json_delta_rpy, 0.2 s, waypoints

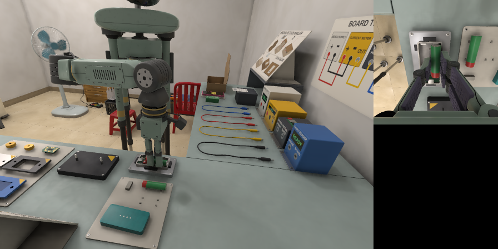R 728 34 895, 0 0 -100, 95 -33 0, 17. Base. Camera 1161 16 1241, -86 21 -47, 21 98 5

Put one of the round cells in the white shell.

{"arm": {"position": {"x": 0.0, "y": 0.0, "z": -2.9}, "rotation": {"roll": -0.1, "pitch": 0.2, "yaw": 0.1}, "grip": 0.08}}
